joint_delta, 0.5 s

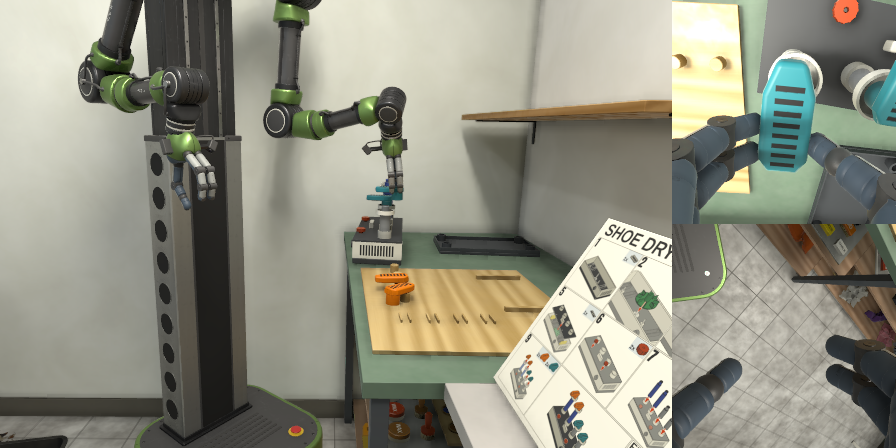R joints -1 -46 139 0 -111 1, 199 -219 238, 37 0 -93, 93 0 37, 60, tips 0 -39 145, 12 38 146, -12 38 146. L joints 9 -13 116 -41 -113 -74, 350 338 226, 10 6 -99, -59 80 -1, 29, tips 0 23 145, 12 -23 146, -12 -23 146. Torso joints 838. Base. Camera 1068 -802 396, -62 76 -21, 77 64 1

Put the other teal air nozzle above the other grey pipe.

R501500500500500499501t500500500i500500500m500500500 L482452527498520474485t500484494i500513496m500513496
